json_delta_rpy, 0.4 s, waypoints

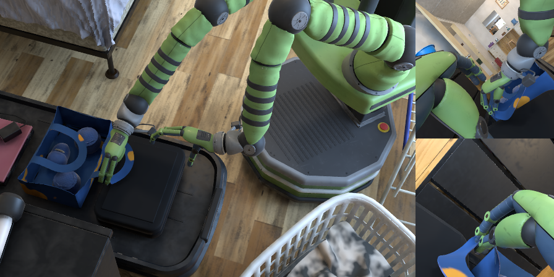R 914 35 548, 56 29 -77, 54 58 61, 0, tips 17 43 147, 26 48 146, 8 46 144. L 713 102 657, 56 -27 -79, -56 57 -60, 118, tips 15 28 140, 23 -111 144, 6 -111 144. Camera 1064 835 2019, -29 -45 -84, -88 48 5

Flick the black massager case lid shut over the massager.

{"right": {"position": {"x": -9.5, "y": -3.0, "z": 24.4}, "rotation": {"roll": 0.0, "pitch": 0.1, "yaw": 0.0}, "grip": 1.00, "thumb": {"thumb_x": -1.1, "thumb_y": -69.7, "thumb_z": -6.0}, "index": {"index_x": -2.3, "index_y": 63.2, "index_z": -2.0}, "middle": {"middle_x": -1.6, "middle_y": 63.3, "middle_z": -0.3}}, "left": {"position": {"x": -5.7, "y": 3.0, "z": 4.3}, "rotation": {"roll": 0.0, "pitch": 0.2, "yaw": -0.2}, "thumb": {"thumb_x": -0.3, "thumb_y": 0.0, "thumb_z": 0.1}, "index": {"index_x": 0.4, "index_y": 0.0, "index_z": 0.0}, "middle": {"middle_x": 0.1, "middle_y": 0.3, "middle_z": 0.0}}}
